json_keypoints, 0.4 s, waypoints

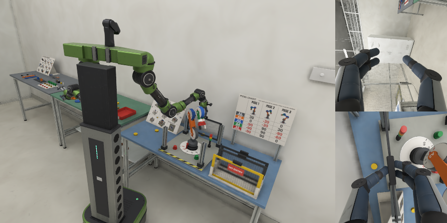R 610 -582 1043, -14 -22 -96, -96 27 7, 7, tips 0 -12 145, 12 12 146, -12 12 146. L 181 659 1176, 22 97 -7, -2 -7 -100, 49, tips 0 34 146, 12 -33 146, -12 -32 146. Base. Camera -1113 -829 1842, 86 30 -41, 36 -93 6
{"right": {"points": [626.0, -555.1, 1158.9, 622.8, -585.8, 1042.1, 596.7, -578.3, 1044.0], "thumb": [0.0, -12.0, 144.6], "index": [11.5, 12.4, 146.1], "middle": [-11.5, 12.4, 146.2]}, "left": {"points": [154.2, 542.4, 1184.8, 179.9, 656.7, 1141.6, 181.2, 661.6, 1210.8], "thumb": [0.0, 34.0, 145.8], "index": [11.5, -32.5, 146.4], "middle": [-11.5, -32.5, 146.4]}, "base": [0.0, 0.0, 0.000]}

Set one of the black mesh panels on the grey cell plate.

{"right": {"points": [626.0, -554.8, 1135.6, 619.6, -584.7, 1019.1, 600.4, -579.2, 1020.5], "thumb": [0.0, 15.4, 129.7], "index": [11.5, -15.4, 130.3], "middle": [-11.5, -15.4, 130.3]}, "left": {"points": [154.2, 542.5, 1184.6, 180.0, 656.9, 1141.5, 181.2, 661.7, 1210.6], "thumb": [0.0, 33.8, 145.4], "index": [11.5, -32.8, 146.4], "middle": [-11.5, -32.8, 146.5]}, "base": [0.1, 0.1, 0.000]}
